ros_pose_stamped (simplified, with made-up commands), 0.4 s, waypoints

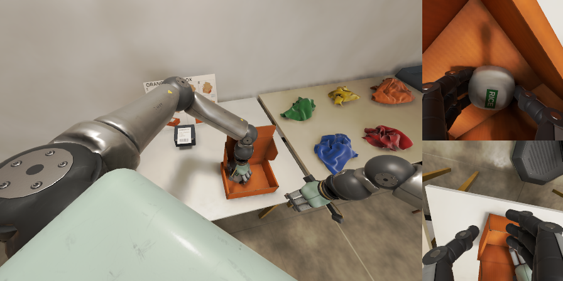R 460 -144 165, 10 18 -98, -88 48 0, 40, tips 0 -30 145, 23 28 147, 0 28 147, -23 28 147. L 487 111 27, 0 -1 -100, 9 100 -1, 65, tips 0 40 145, 23 -37 146, 0 -43 147, -23 -38 147. Base. Head 32 53. Camera 119 38 782, 51 32 -80, 52 -85 0
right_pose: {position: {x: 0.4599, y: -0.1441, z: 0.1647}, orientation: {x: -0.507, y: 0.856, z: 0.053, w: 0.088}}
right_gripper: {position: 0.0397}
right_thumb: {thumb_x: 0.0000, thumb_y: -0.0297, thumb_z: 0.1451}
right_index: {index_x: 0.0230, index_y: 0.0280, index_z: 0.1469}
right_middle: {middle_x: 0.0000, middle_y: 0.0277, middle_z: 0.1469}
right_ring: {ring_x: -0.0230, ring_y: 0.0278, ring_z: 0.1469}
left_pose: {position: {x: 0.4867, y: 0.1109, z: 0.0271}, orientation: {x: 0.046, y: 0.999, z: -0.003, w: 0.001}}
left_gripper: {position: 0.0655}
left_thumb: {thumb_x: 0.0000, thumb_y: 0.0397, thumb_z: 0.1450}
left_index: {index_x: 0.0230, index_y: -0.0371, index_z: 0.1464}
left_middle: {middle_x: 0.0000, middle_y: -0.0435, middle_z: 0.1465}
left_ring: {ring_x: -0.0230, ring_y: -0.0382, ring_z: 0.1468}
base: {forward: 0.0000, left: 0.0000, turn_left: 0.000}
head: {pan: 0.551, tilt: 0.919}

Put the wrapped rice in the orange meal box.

right_pose: {position: {x: 0.4601, y: -0.1442, z: 0.1646}, orientation: {x: -0.507, y: 0.856, z: 0.053, w: 0.088}}
right_gripper: {position: 0.0400}
right_thumb: {thumb_x: 0.0000, thumb_y: -0.0301, thumb_z: 0.1454}
right_index: {index_x: 0.0230, index_y: 0.0271, index_z: 0.1466}
right_middle: {middle_x: 0.0000, middle_y: 0.0276, middle_z: 0.1470}
right_ring: {ring_x: -0.0230, ring_y: 0.0277, ring_z: 0.1470}
left_pose: {position: {x: 0.4868, y: 0.1108, z: 0.0273}, orientation: {x: 0.045, y: 0.999, z: -0.003, w: 0.001}}
left_gripper: {position: 0.0725}
left_thumb: {thumb_x: 0.0000, thumb_y: 0.0445, thumb_z: 0.1451}
left_index: {index_x: 0.0230, index_y: -0.0420, index_z: 0.1465}
left_middle: {middle_x: 0.0000, middle_y: -0.0484, middle_z: 0.1465}
left_ring: {ring_x: -0.0230, ring_y: -0.0432, ring_z: 0.1469}
base: {forward: 0.0001, left: -0.0003, turn_left: 0.000}
